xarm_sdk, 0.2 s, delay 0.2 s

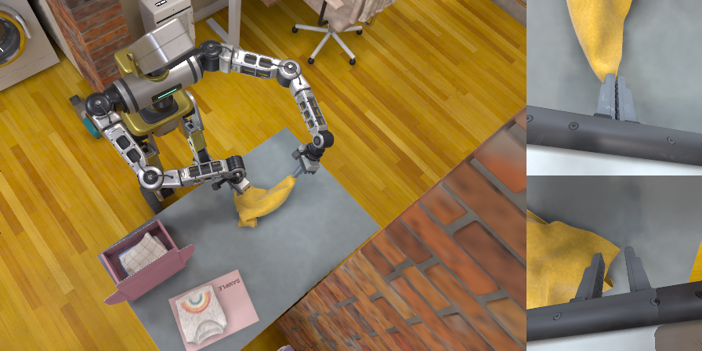R 456 70 36, 4 1 -100, -98 -21 -4, 27. L 546 292 91, 0 -44 -90, -92 35 -17, 2. Base. Camera 964 -306 1546, -30 30 -90, 57 81 8
right.set_servo_cartesian([455.8, 70.2, 35.9, -177.8, -0.2, -77.9])
right.set_gripper_position(210)
left.set_servo_cartesian([546.3, 292.5, 90.9, -169.3, -23.7, -115.4])
left.set_gripper_position(13)
base.move(0.0, 0.0, 0.0)

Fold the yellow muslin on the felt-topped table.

right.set_servo_cartesian([455.9, 70.3, 33.3, -177.6, -0.1, -77.9])
left.set_servo_cartesian([546.4, 292.7, 90.9, -169.3, -23.8, -115.3])
left.set_gripper_position(0)
